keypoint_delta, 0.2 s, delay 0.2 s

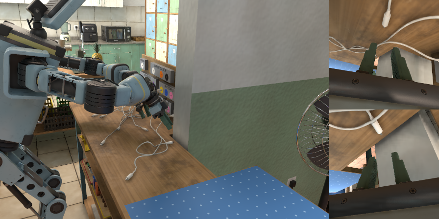R 36 472 1076, 57 82 -5, 10 -1 99, 28. L -80 484 1222, 40 82 -41, 71 0 70, 28. Base. Camera 568, 1 35 94, 100 -3 0

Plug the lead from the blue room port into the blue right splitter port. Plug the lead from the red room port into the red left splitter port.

R500500500 L499533500 B500500500
